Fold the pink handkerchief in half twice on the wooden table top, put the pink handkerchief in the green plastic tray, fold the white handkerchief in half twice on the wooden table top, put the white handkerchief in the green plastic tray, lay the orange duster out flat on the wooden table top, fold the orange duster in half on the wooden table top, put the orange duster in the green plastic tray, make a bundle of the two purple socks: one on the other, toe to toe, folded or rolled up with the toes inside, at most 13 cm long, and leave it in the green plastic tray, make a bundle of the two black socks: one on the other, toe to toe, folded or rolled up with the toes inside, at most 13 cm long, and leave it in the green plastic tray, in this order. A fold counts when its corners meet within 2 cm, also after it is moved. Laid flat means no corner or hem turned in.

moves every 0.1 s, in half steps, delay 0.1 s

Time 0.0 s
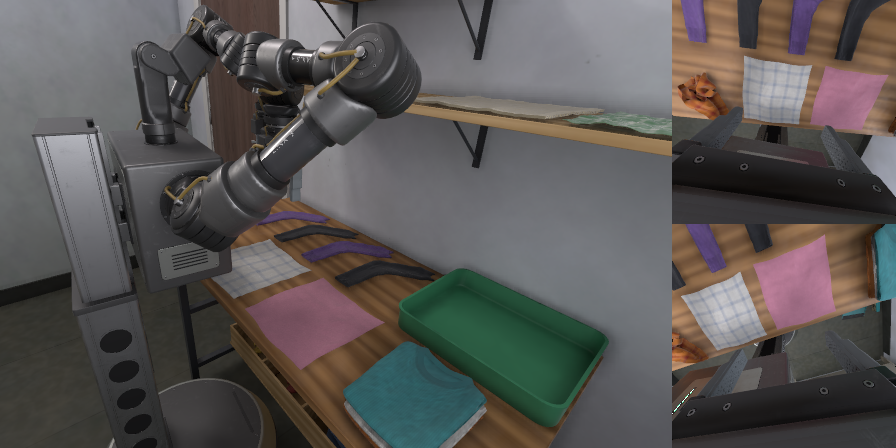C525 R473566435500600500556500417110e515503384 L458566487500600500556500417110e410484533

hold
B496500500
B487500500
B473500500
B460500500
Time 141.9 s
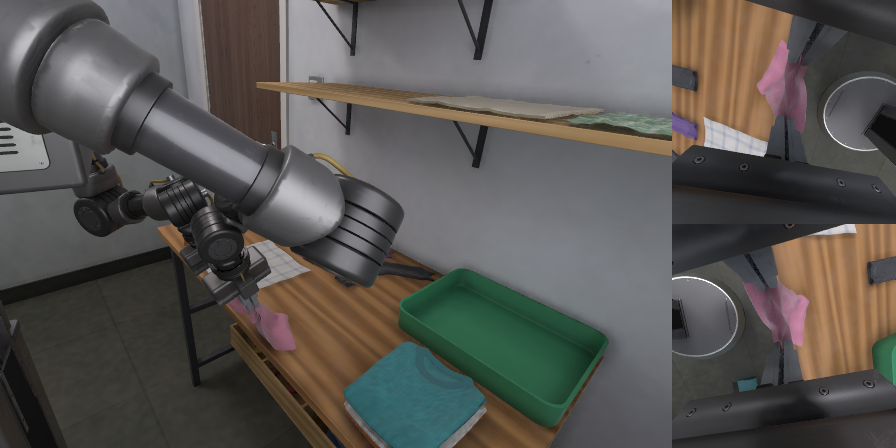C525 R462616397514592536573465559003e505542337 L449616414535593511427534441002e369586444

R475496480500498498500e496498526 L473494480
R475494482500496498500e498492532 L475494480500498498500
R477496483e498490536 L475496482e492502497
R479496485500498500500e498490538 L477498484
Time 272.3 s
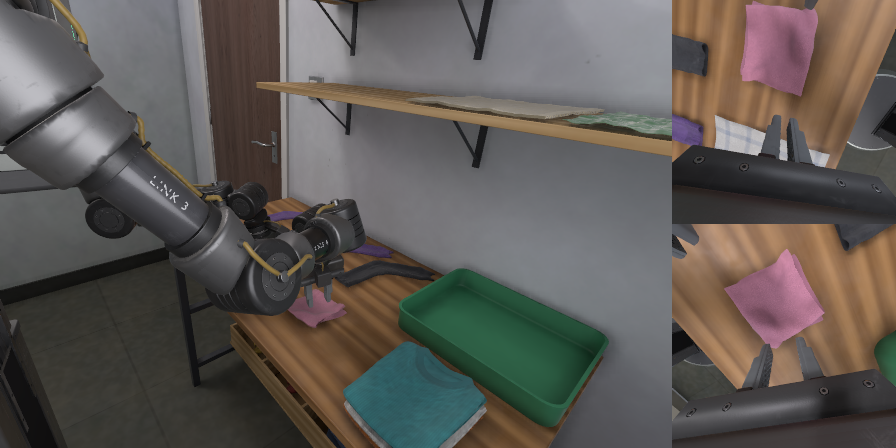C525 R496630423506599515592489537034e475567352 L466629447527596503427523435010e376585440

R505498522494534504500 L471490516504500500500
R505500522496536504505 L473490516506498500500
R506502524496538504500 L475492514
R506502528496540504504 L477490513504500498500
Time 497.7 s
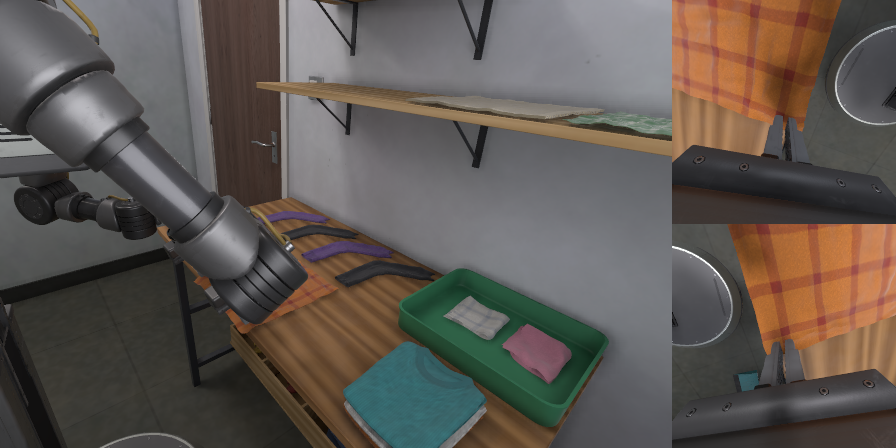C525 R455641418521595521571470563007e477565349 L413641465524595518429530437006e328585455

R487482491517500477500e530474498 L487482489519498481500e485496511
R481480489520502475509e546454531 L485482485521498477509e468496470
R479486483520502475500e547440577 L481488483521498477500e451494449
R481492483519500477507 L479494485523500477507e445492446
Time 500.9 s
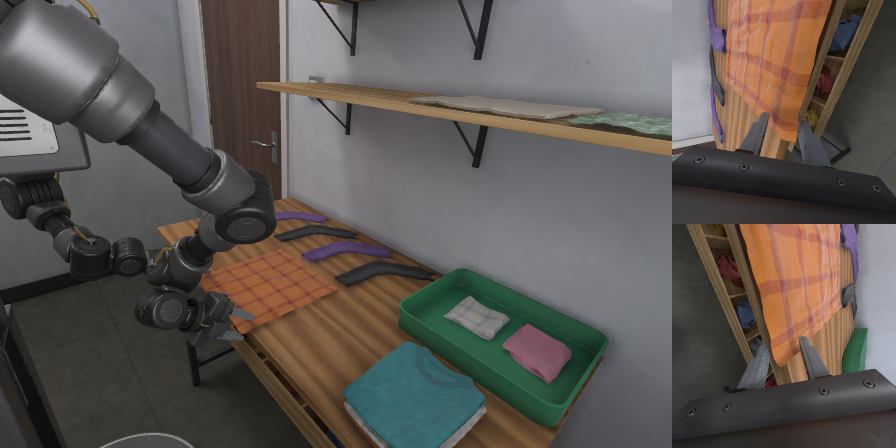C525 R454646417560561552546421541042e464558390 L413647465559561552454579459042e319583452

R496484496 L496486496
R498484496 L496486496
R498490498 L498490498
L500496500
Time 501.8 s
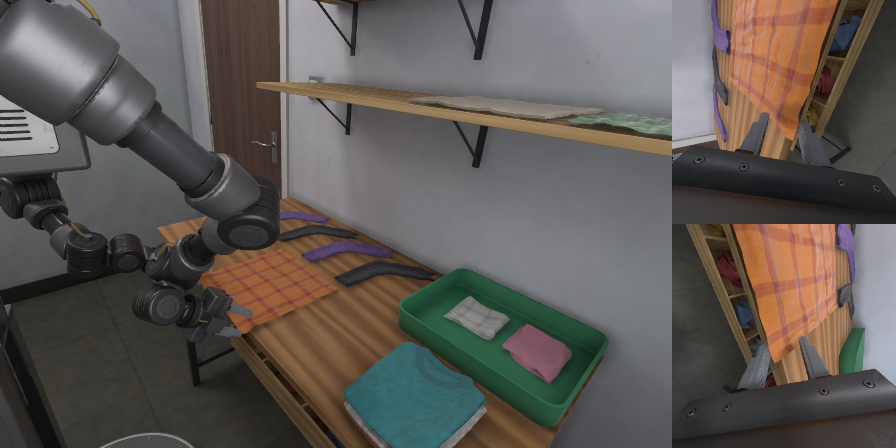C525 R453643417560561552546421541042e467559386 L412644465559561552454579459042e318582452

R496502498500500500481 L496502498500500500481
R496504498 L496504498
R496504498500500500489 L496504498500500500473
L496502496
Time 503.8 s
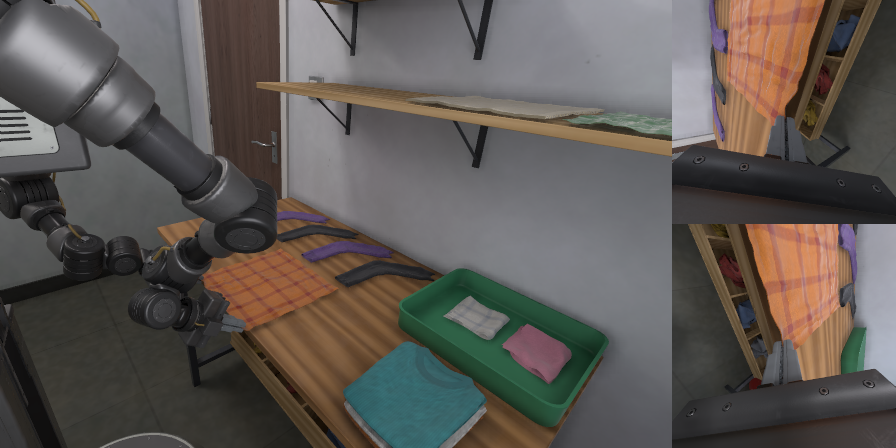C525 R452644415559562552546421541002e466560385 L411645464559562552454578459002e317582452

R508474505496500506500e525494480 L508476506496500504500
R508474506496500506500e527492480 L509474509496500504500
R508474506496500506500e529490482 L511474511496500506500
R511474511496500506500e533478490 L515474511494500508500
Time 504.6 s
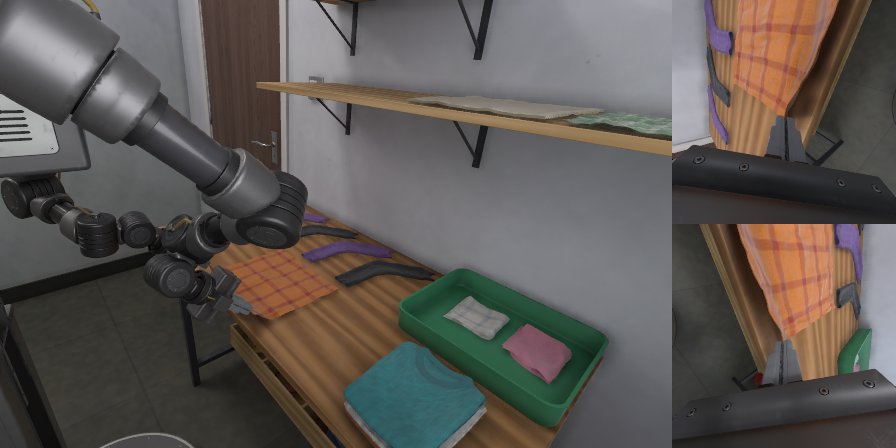C525 R457633420553572546554430547002e480551380 L417633468552572546446570452002e322584455

R534474530489500511500e541434525 L532476528489500511500
R536476532487500513500e538420536 L536478532489500513500
R538478534487500515500e538420527 L538478532487500515500
R542482537485500517500e540432505 L542482535485500517500
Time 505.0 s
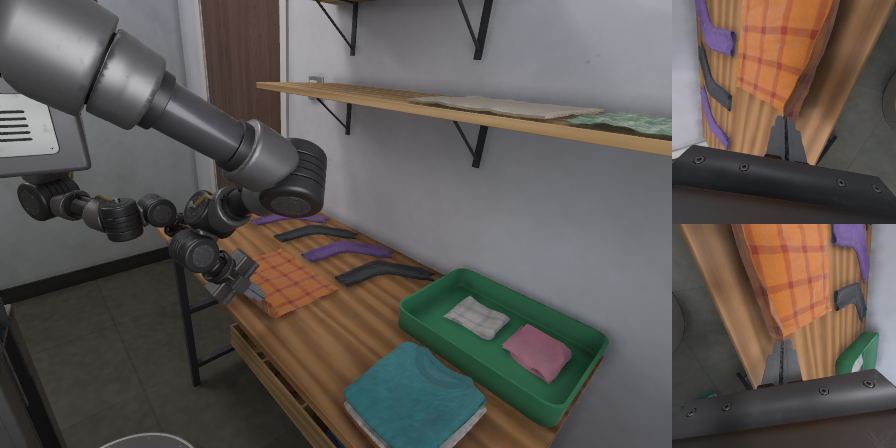C525 R464627426546579540559439552002e488536386 L423629474546579540441561448002e332585458

R546486539485500517500 L544486537485500517500
R546490539487500517500 L548492537487500517500
R548498539487500517500 L546498539487500515500
R547502541487500517500 L546502539485500515500
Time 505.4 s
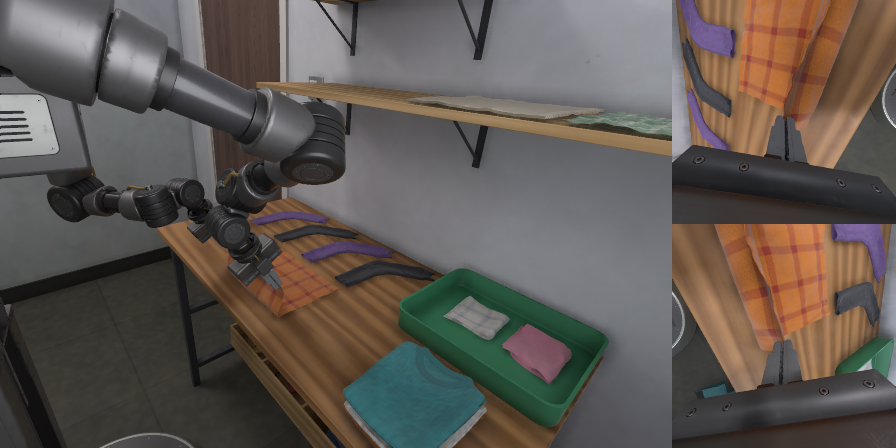C525 R471625432538586533565450557002e493528385 L431626481538587533435550443002e344586462

R545504541487500515500e505472510 L544506539487500515500
R542506537489500513500e501476514 L544506537489500513500
R542510535489500513500 L542510535489500513500
R538516532491500511500 L538514532489498511500
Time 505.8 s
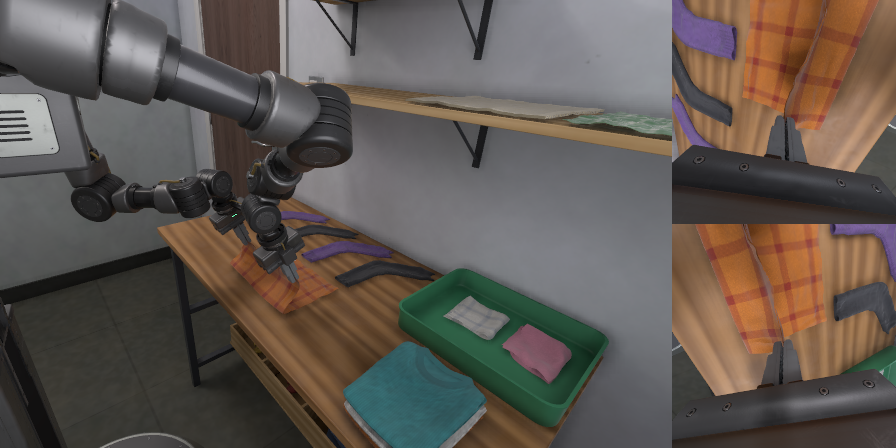C525 R482626442528593524570463562002e494522388 L441627489527593524430536438002e360585460

R536520530491500509500 L536518530491500509500
R532522528491500509500 L532522528494500508500
R530522526494500508500 L529524524494500508500
R527520524494500508500 L527522524494500508500
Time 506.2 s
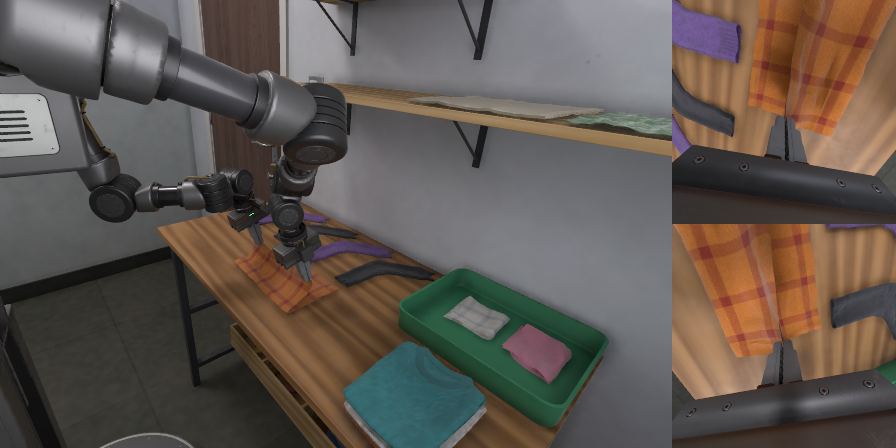C525 R489630448521596518572473564002e491524391 L448631495521596518428527436002e372582457

R525520522494500506500 L525518522496500506500
R523518517496500506500 L523518517496500506500
R519518515496500504500 L521516515496500504500
R519514515496500504500 L519514515496500504500
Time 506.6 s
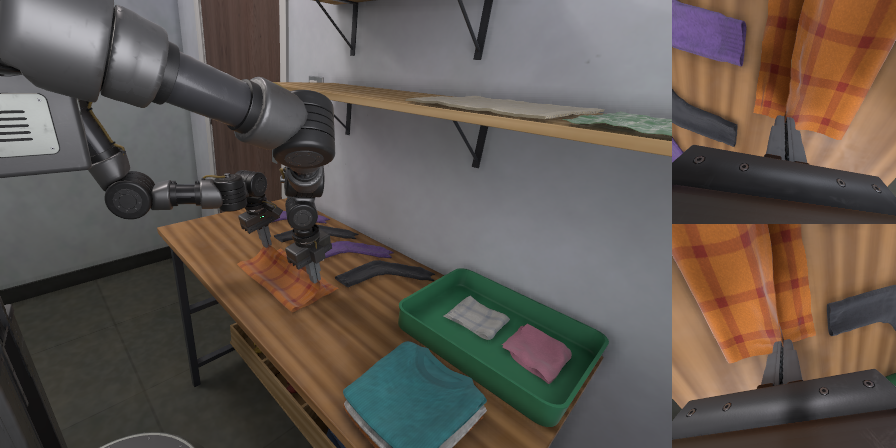C525 R493634452517597515573478565002e488526395 L453635499517598515427522435002e379580456

R517514515496500504500 L515514515498500504500
R517514513498500504500 L515514515498500504500
R513514511498500504500 L513512513498500504500
R508508506 L510506507
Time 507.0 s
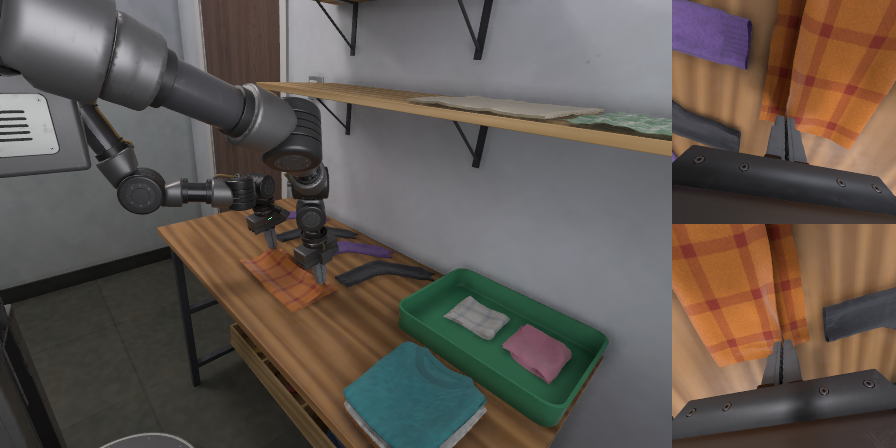C525 R498638455514598512574482565002e481530400 L457639503514598512426518435002e386577458

hold
hold
R500498500
hold
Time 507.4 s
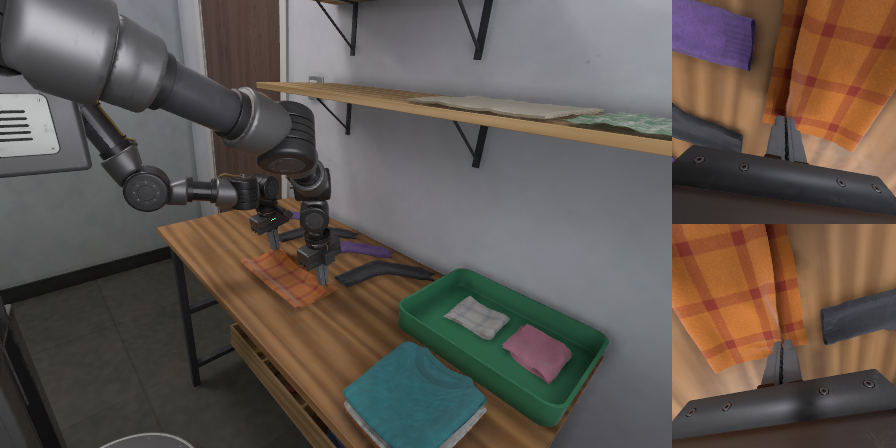C525 R498638455513598512574482565002e480531400 L458639503513598512426518435002e387576458

hold
hold
R502502502 L502502502
R504504504498500500500 L504504502498500502500
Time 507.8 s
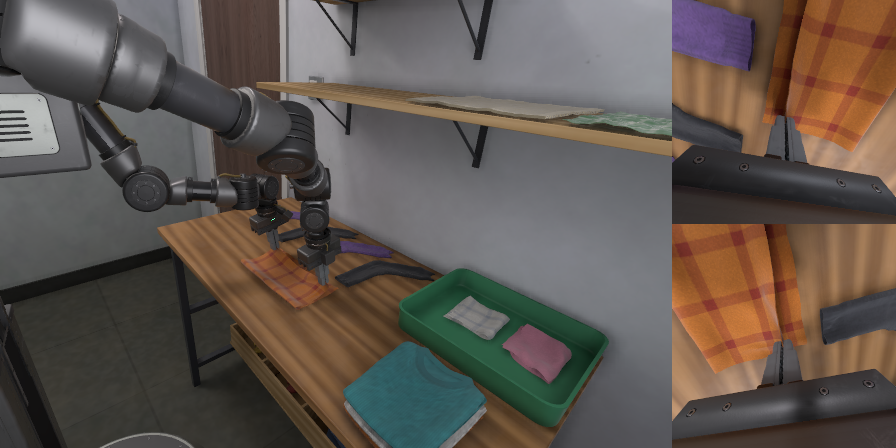C525 R498638456513598512574482565002e480531400 L458639503513598512426518435002e387576458

R506506506498500502500 L506504504
R507508508 L508504506
R511510511498500502500 L508508506498500502500
R509512511498500502500 L510508507
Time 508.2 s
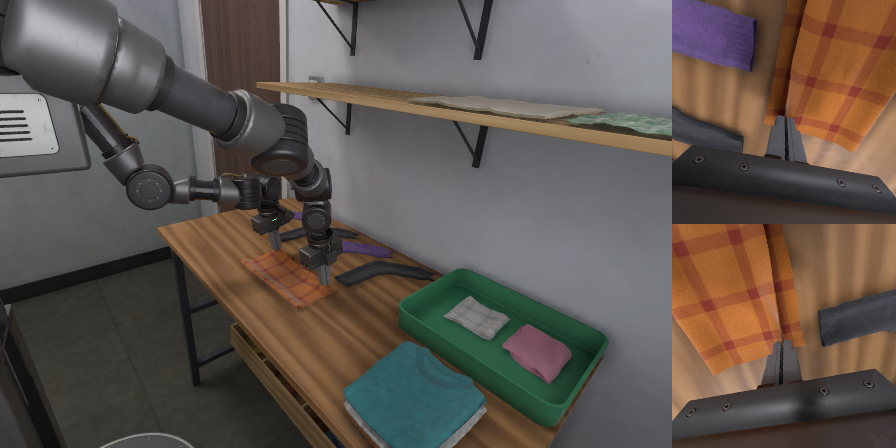C525 R500639457512599511574484565002e476532403 L459640504512599511426516435002e389575459

R512514507498502502500e432534532 L508506506498500502500
R509508509e428536529 L506506506
R507500514500500500500e451524519 L506506504498500502500
Re486506505 L506504504
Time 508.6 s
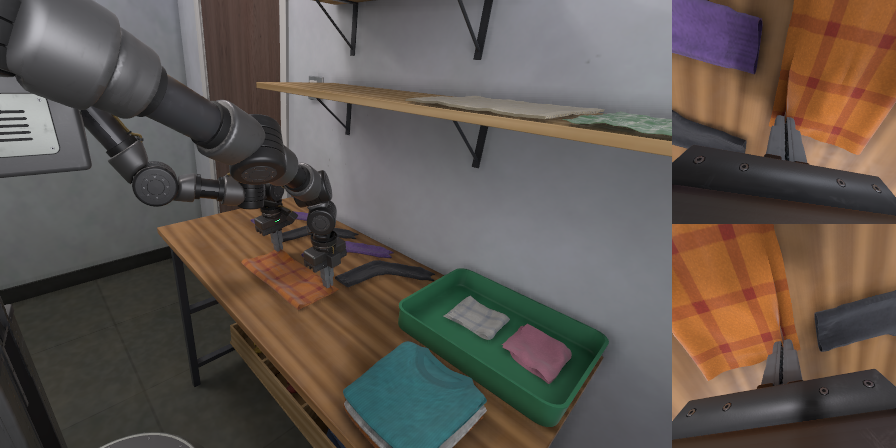C525 R502642459511599509575486565002e464539408 L460642505511599510426515434002e392573460

hold
hold
hold
hold
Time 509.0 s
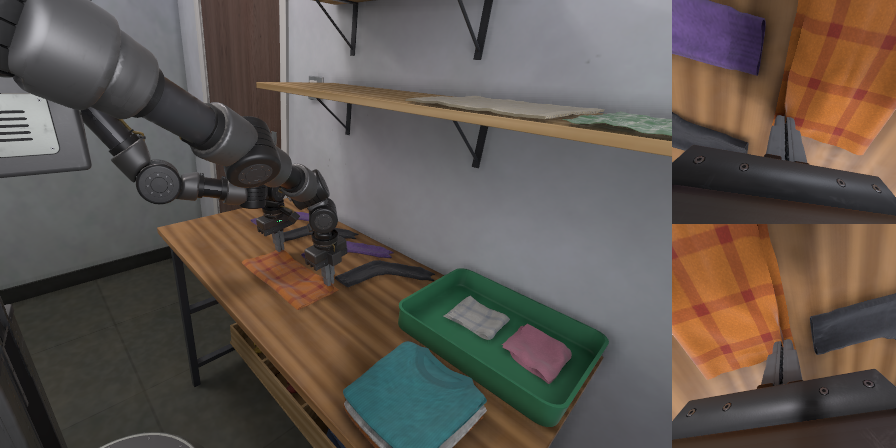C525 R502642460511599510574485565002e462539409 L461642506511599509426514434002e393572461

R500500500
hold
hold
R498500498500500502500
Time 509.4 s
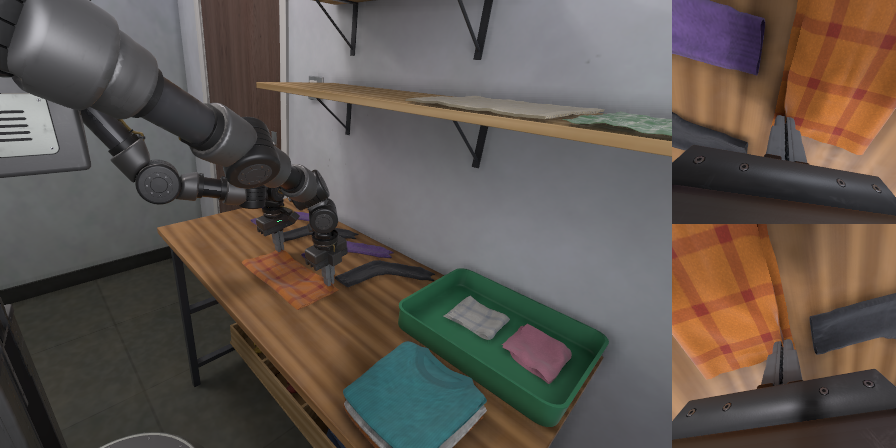C525 R502642460511599510574485565002e462540409 L461642506511599509426514434002e393573461

hold
hold
R500500500
hold
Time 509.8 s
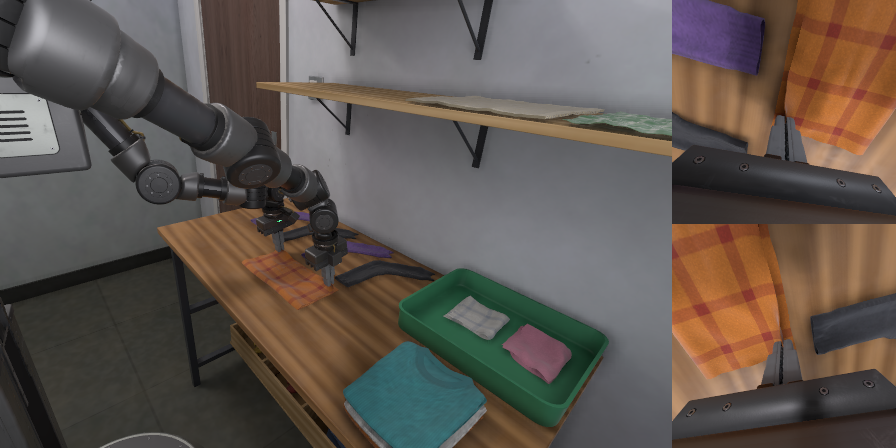C525 R502642460510599510575486565002e462540409 L461642506511599509426514434002e393573461

R500500500500500500510e506496500 L500500500500500500510
R502500502500500498505e512490499 L502500502502500498506
R506498504502500496508e510492499 L504500504502500498507
R506498504 L504498502502500498500
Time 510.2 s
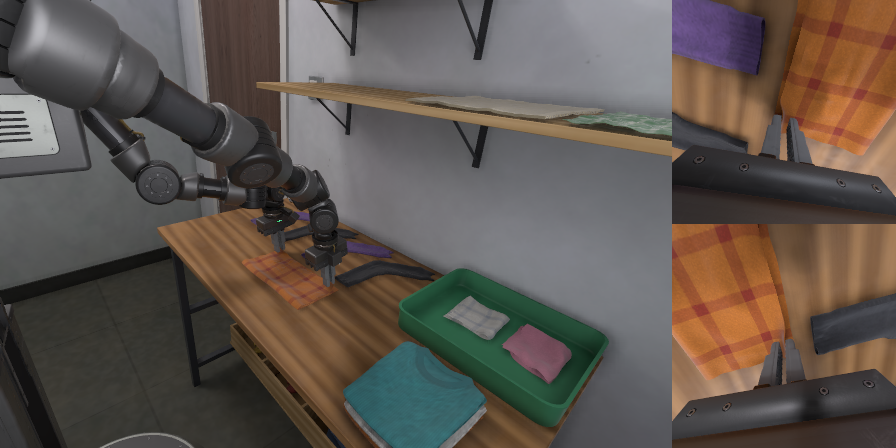C525 R502642460511599510575485565012e463539409 L461642506511599509426515435011e393573461

R506500504502500498504 L504498502502500498508
R504500504 L504498502502500496500
R502500502502500498500
hold
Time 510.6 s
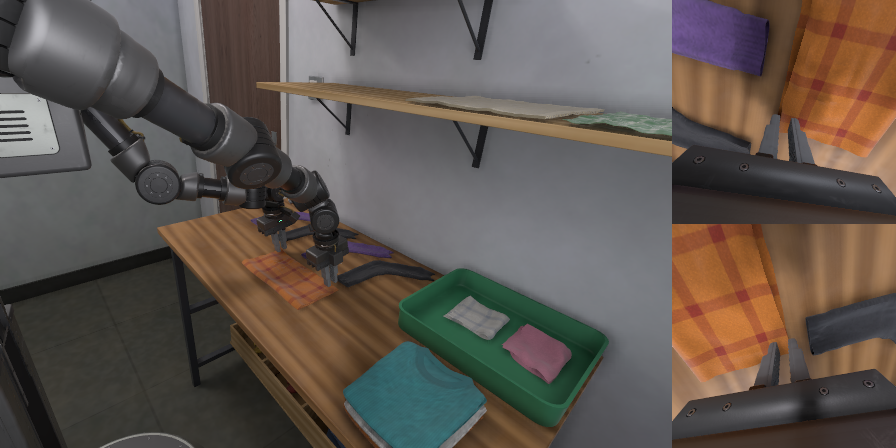C525 R503642461512599511574483565014e462540409 L462642507513599511426517435014e393573460

hold
hold
R500498500
hold
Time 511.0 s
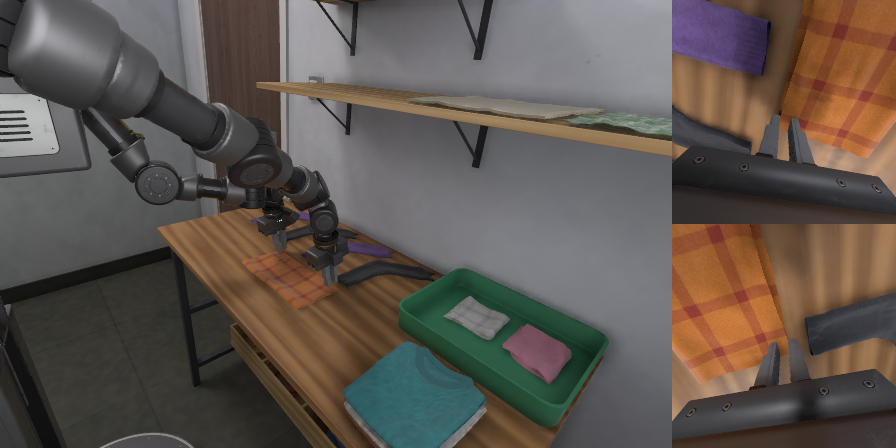C525 R504642461513598512574482565014e463539409 L462642507513599511426517435014e393573460

hold
R504496502502500496508 L506494504504500498508
R508490505504500494512 L509488509506500494512
R508484503504500494500 L509480509506500492500
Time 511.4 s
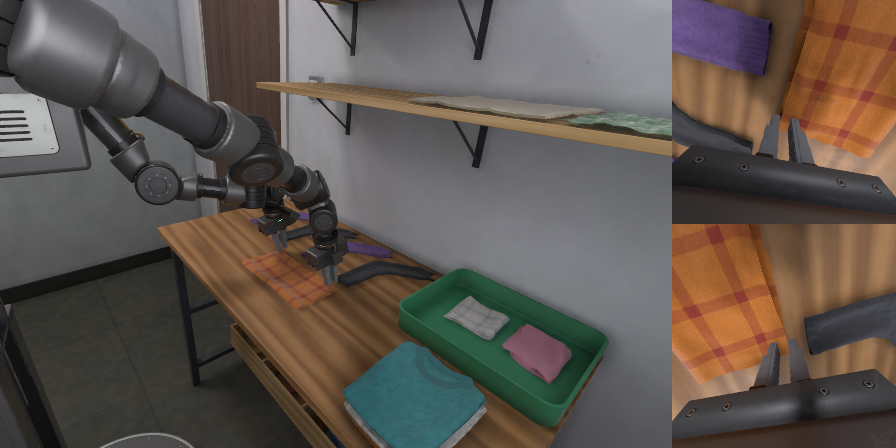C525 R504641461515598512574481565014e464539409 L463641507514598513426519435014e393573460

R504476502504500494507e556468476 L504474504504500494507
R500462504504500494500e562464468 L500466500504500494500
R496454502504500494494 L496460498504500496494
R492458495504498496500 L493462492504500496500e482508497
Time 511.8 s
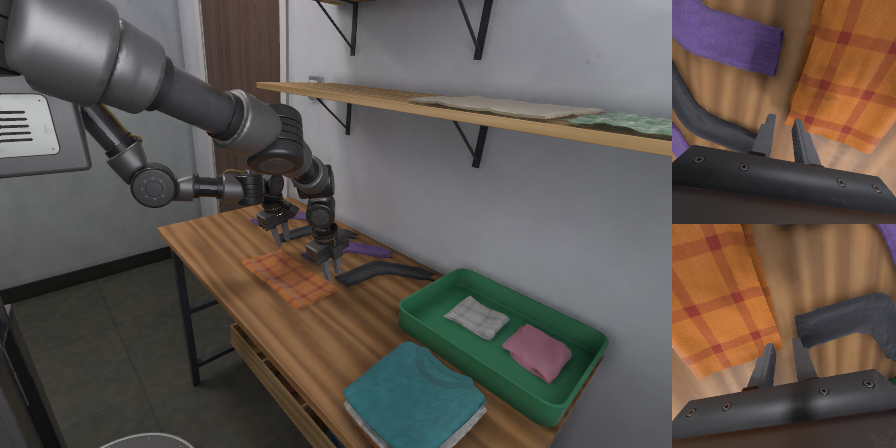C525 R505635462519597516573476564020e475532404 L463635508518597516427524436020e391574459

R487466491502498498494 L491466487502500498495
R479472487502500500500 L485474481500500498500
R471478484502500500497 L479478477500500498496
R469482484 L478484471
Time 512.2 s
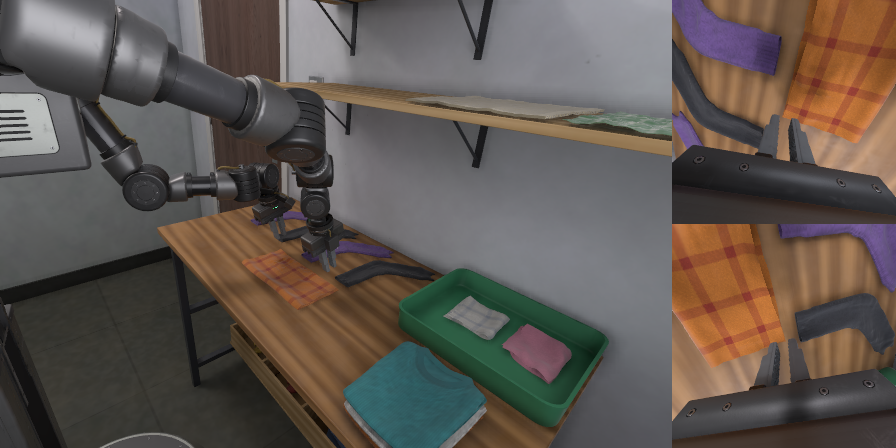C525 R501629460520596518572473564011e484525399 L461629505520596517428527436011e387576459

R467488484500500500500 L480488471
R471492484 L482492475502500500500
R475496488500500500500 L485494479
R486498493 L491498487
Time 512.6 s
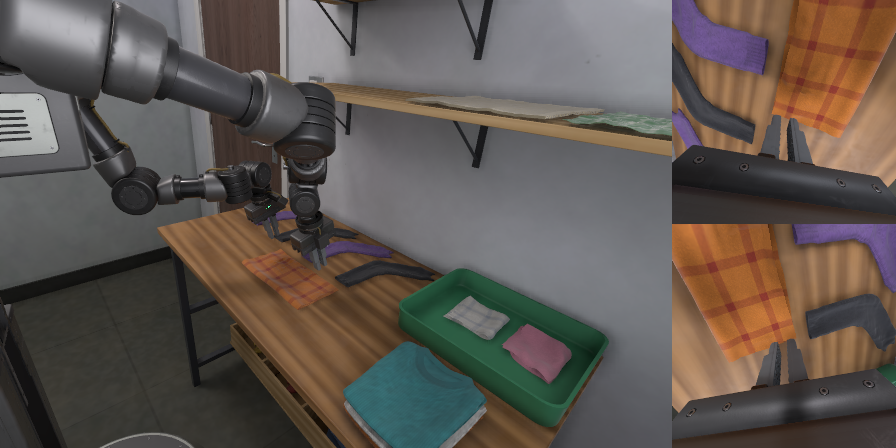C525 R495626457521596518572472564011e489523395 L457626499521596519428528437011e379579461

R494500496500500500503 L498498494498500500503
L500500500
L500500500500500500500
R500500500500500500495 L500500500500500500495
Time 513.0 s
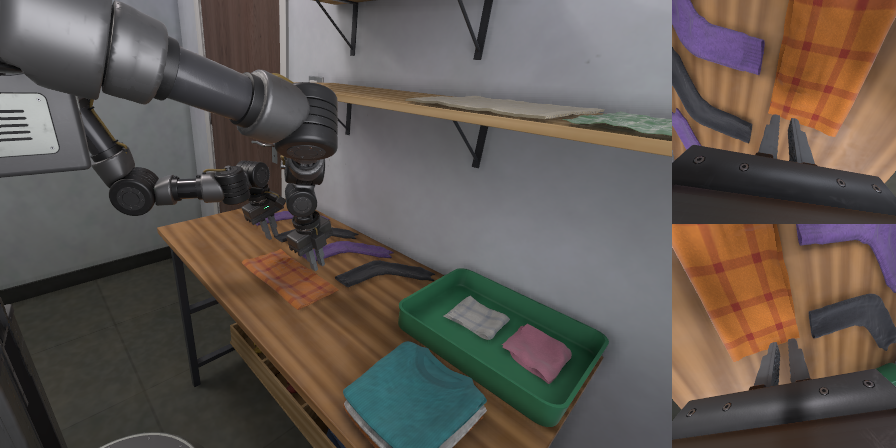C525 R494626456521596518572472564014e489523394 L456626499521596518428527436014e379580461

hold
hold
hold
R493504492 L492504494
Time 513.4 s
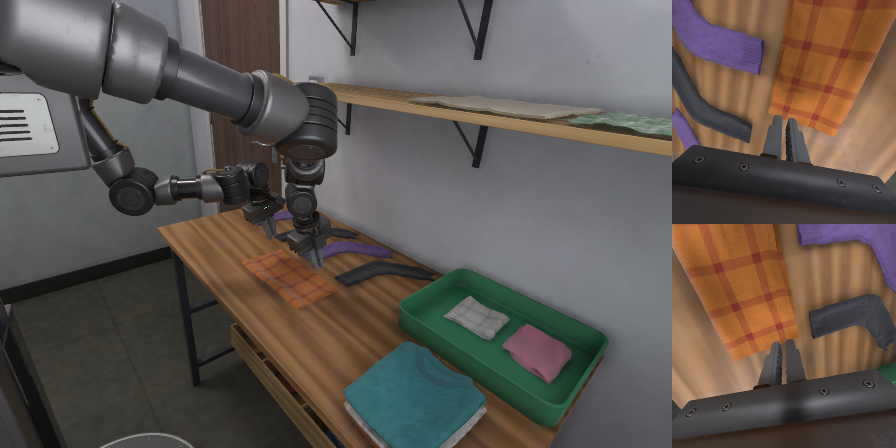C525 R494626456521596518572472564007e489523394 L456626499521596518428527436008e379580460

R485508483498500502500 L483508487498500502500
R479514477498500504500 L473514482496500502500
R476516474500500506492 L469516480496500502493
R474524470500500506500 L467524478494500502500
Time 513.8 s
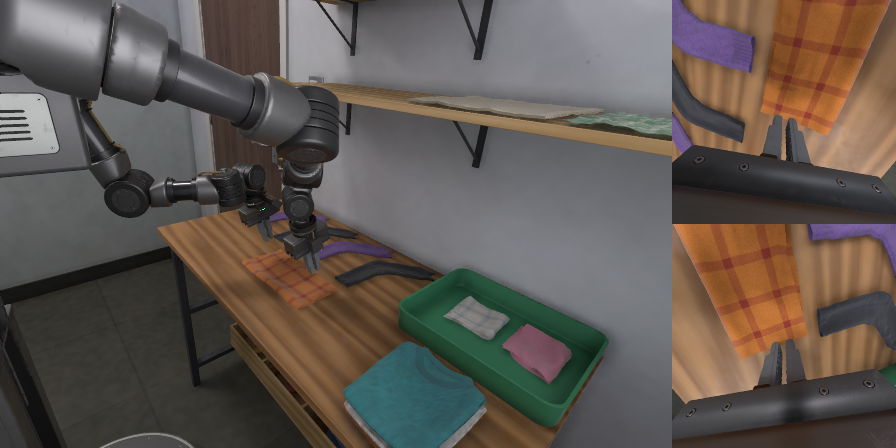C525 R490629452519597518573474564004e490525392 L452629495520597516428525436008e374581459

R476530470498498506500 L469530478494502504500
R480536473498498506500 L473536480494502504500
R483536479498500506500e494520496 L477536484496500502500
R487538483e492520497 L483538489
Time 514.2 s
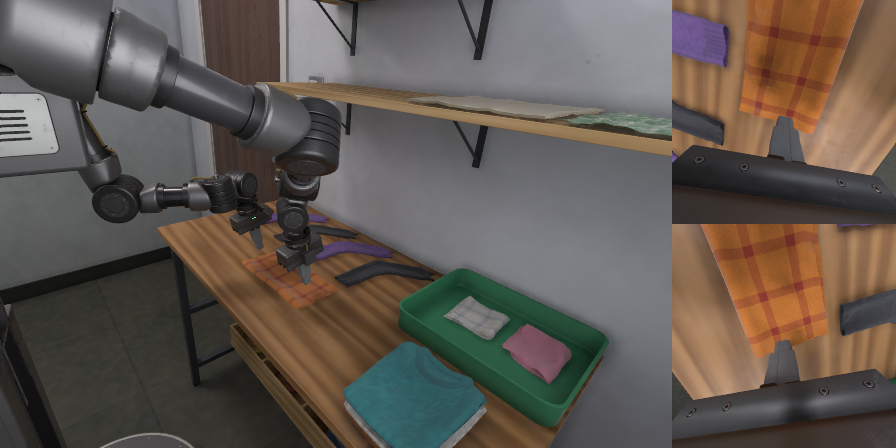C525 R487634447515597517573478565000e490528389 L447634492518598512427522435000e371583455

R491534489500500502500 L486536493498500500500e502500464
R492532494 L490532495e508498470
R496526496 L494524498e507498478
L498514498
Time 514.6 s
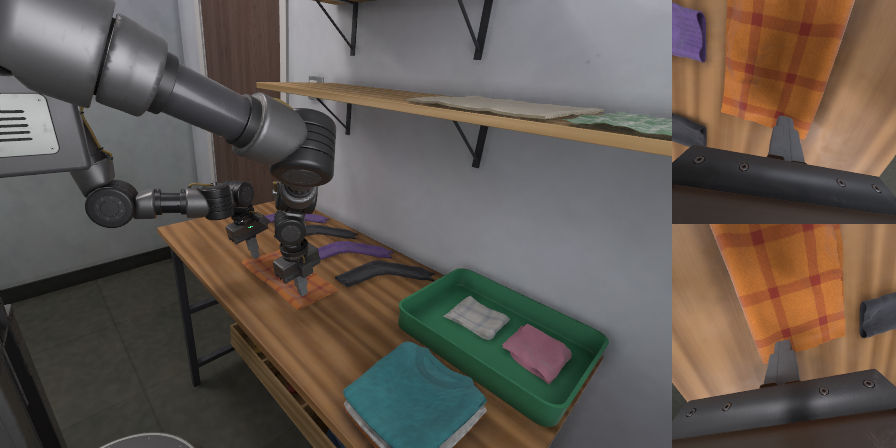C525 R485641445514598516573479565000e489532389 L444642491518598511427521435000e371583447

R500504498 L500504500
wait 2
L500500500
R500502500 L500502500
R500504500 L500504500
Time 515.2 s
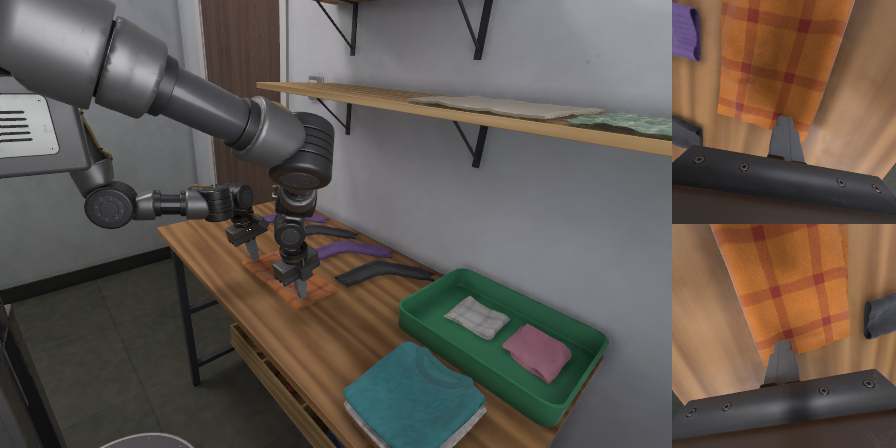C525 R485642445514598516573479565000e488533389 L444643490518598511427521435000e372583446

R500508500 L500508500e496500504
R500510500 L500512500e494500504
R500512500 L498512500
R500510500 L500510498500500500500
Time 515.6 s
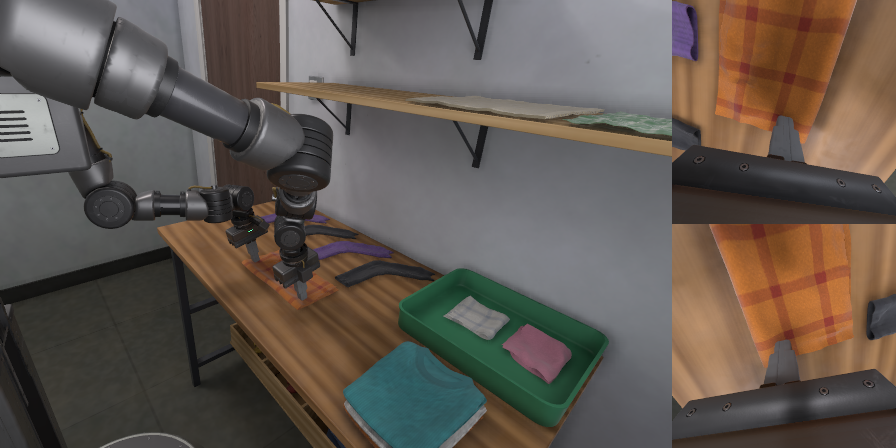C525 R485644445514598516573479565000e487535389 L444645491518598511427521435000e371583446

R500506500 L500506498
hold
R500502500
hold
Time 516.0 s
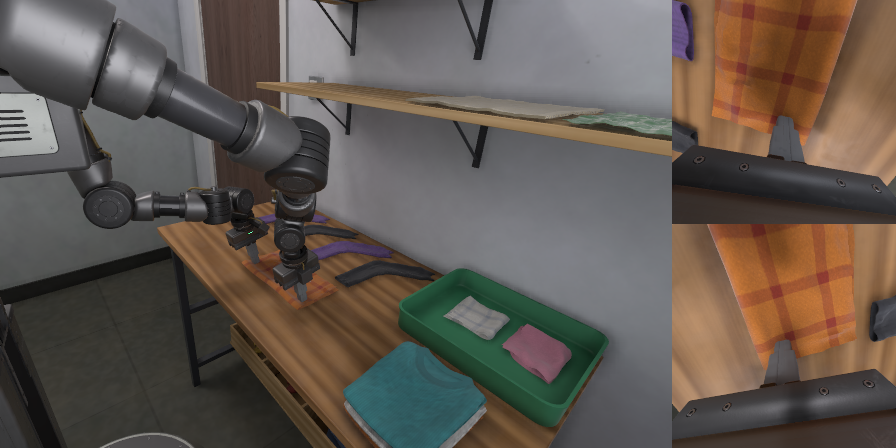C525 R485645445514598516573479565000e486535389 L444645490518598511427521435000e371583446

hold
R494502496 L494502496
R491502491 L489502491
R485502485 L483502487
R481502483 L481502483
R477502481 L477502481
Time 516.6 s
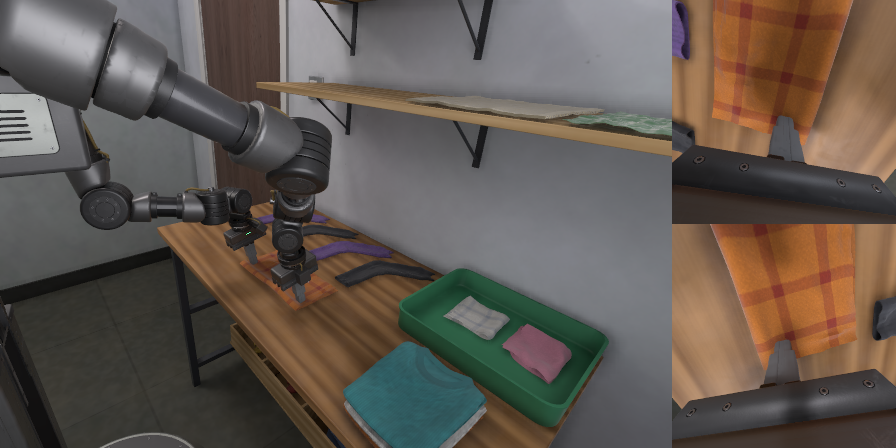C525 R483645444514598516573479565000e487535388 L443645489518598511427521435000e369584445

R473502478 L475502478
R472502474 L471502476
R470502474 L470502474
R472502474 L470502474
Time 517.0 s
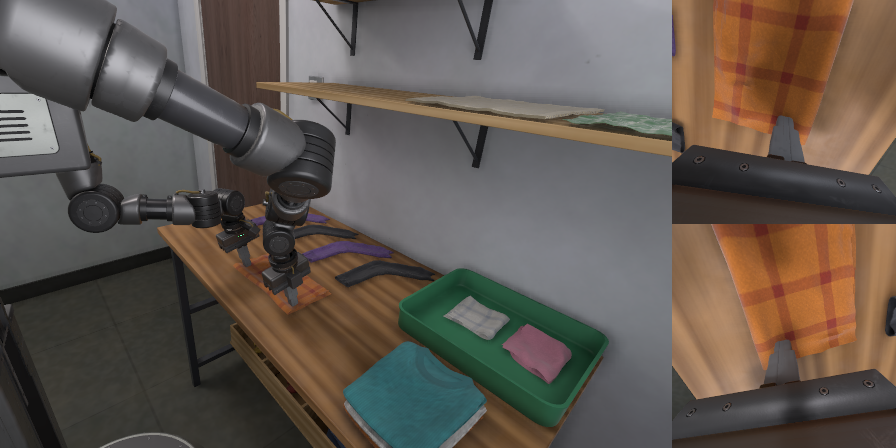C525 R478645440514598516573479565000e489536385 L438645485518598511427521435000e363585443

R471502476 L471502476
R475502476e505500492 L475502480
R479502481 L479502483
R483502485 L483502485
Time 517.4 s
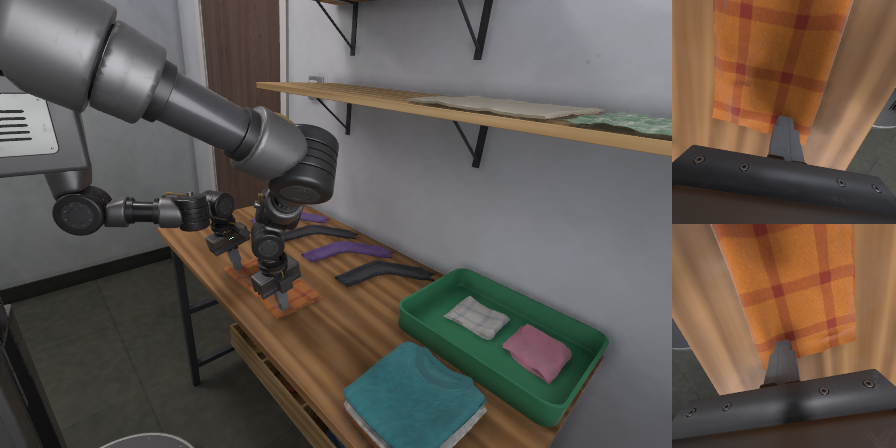C525 R473645435514598516573479565000e490537383 L433645480518598511427521435000e357586441

R487502489 L485502487
R493502492
R496502496
hold
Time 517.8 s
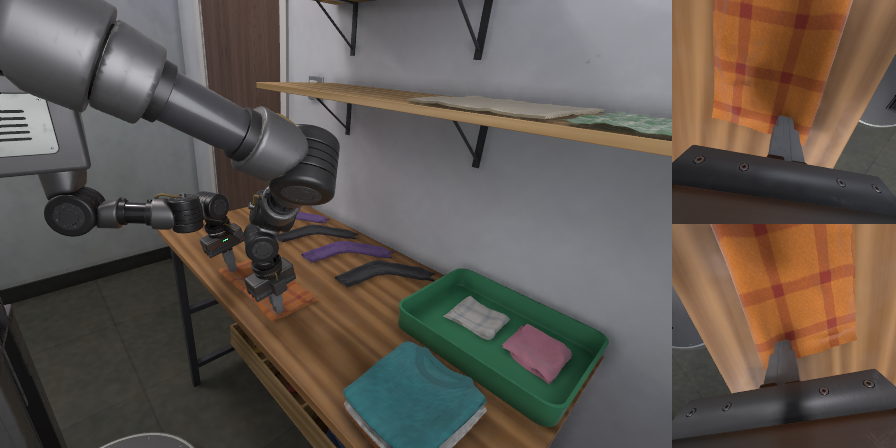C525 R470645432514598516573479565000e490537382 L430645478518598511427521435000e353586441

hold
R496502494 L496502494
R493502488 L495502488
R491502481 L491502481
R491502479 L489502479
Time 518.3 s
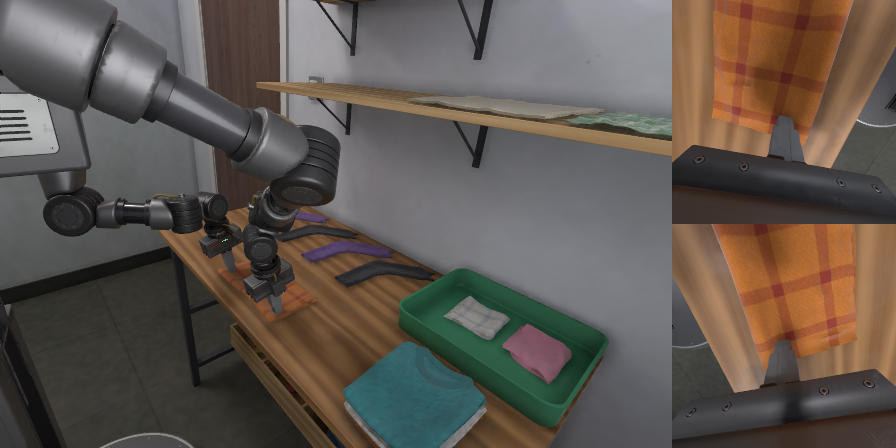C525 R470645431514598516573479565000e490537381 L430645477518598511427521435000e353586441

R490502473 L488502475e489500491
R488502471 L488502473
R484502467 L486502469
R482502465 L484502467
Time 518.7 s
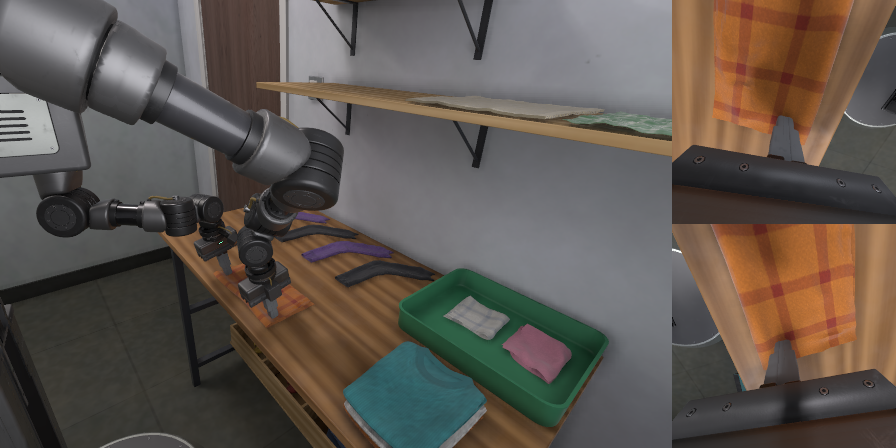C525 R468645427514598516573479565000e492538378 L427645472518598511427521435000e350586439

R482502463 L482502463
R482502463 L484502463
R484502465e507502482 L484502467
R486502467e505502486 L486502469
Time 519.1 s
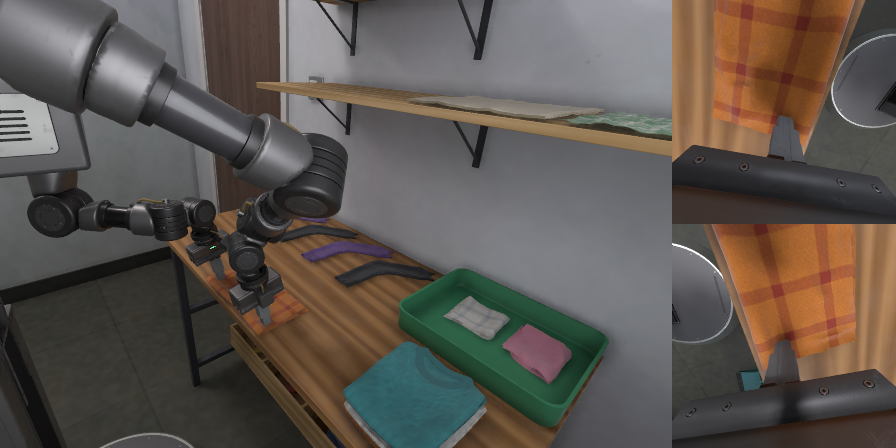C525 R464645420514598516573479565000e493539374 L424645465518598511427521435000e346586439

R488502473 L488502473
R490502475 L489502477
R491502479 L489502479
R493502484 L491502483
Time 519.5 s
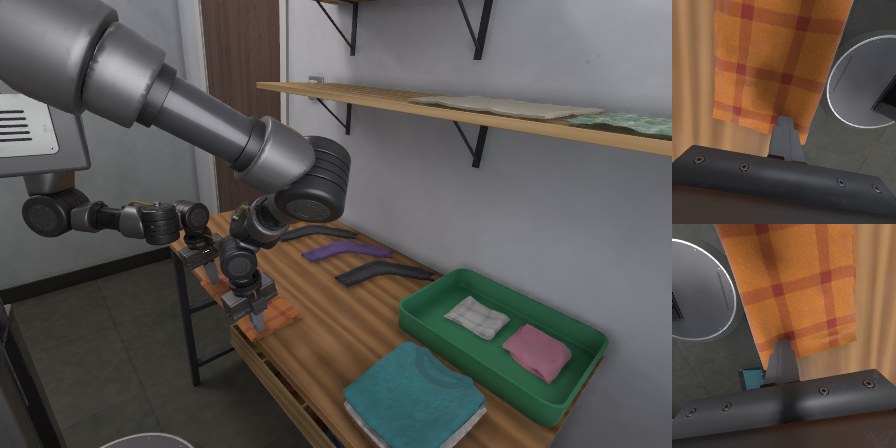C525 R462645414514598516573479565000e494540371 L422645460518598511427521435000e343586440

R497502490 L495502490
R498502496
hold
hold
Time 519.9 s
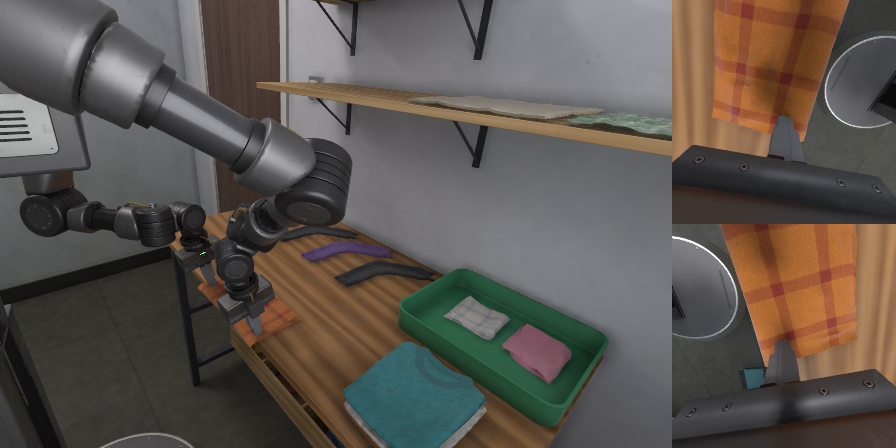C525 R461645412514598516573479565000e494540370 L421645458518598511427521435000e342586440

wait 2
R500500500 L502500500
R498492500502500496500 L502490500504500498500e502500506
R498480502505500492510 L500480500506500494510e497502522
R498472502507500490507 L498472500508500493507e496502536
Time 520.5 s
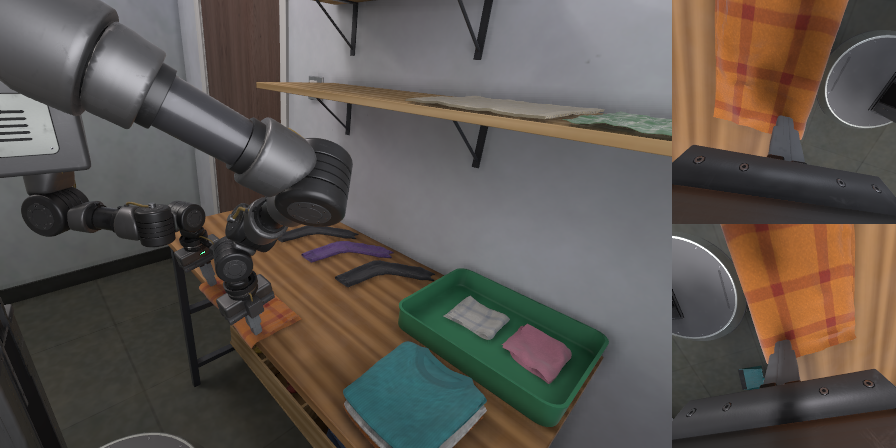C525 R461644412516597517573476564000e494539370 L421643458520597513427524436000e342586441

R496470502509500489511 L492472499511500491511
R496472500511500487500 L492472497513498489500
R494476496513500483515 L490476493515498485508e475498490
R491478489516502477500 L489478489519500481500e453494459
